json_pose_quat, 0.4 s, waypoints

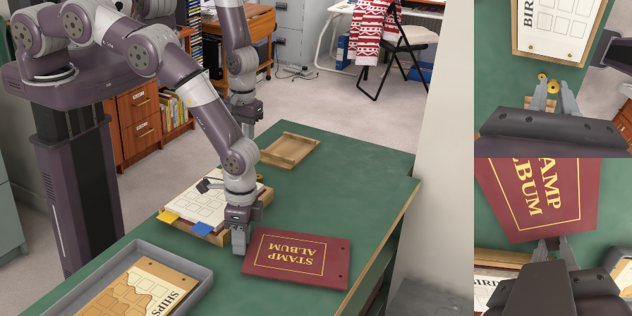R 571 -152 19, 1 1 -100, 33 -94 0, 27. L 422 86 121, 1 0 -100, -100 -1 -1, 24. Base. Camera 1049 -892 747, -48 72 -50, 84 55 -1
{"right": {"position": [0.571, -0.152, 0.019], "rotation": [0.002, -0.985, -0.170, -0.004], "gripper": 0.027}, "left": {"position": [0.422, 0.086, 0.121], "rotation": [0.002, -0.709, 0.705, -0.005], "gripper": 0.024}, "base": [0.000, 0.000, 0.000]}

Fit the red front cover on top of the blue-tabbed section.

{"right": {"position": [0.566, -0.154, 0.085], "rotation": [0.002, -0.973, -0.232, -0.003], "gripper": 0.000}, "left": {"position": [0.421, 0.086, 0.121], "gripper": 0.000}}
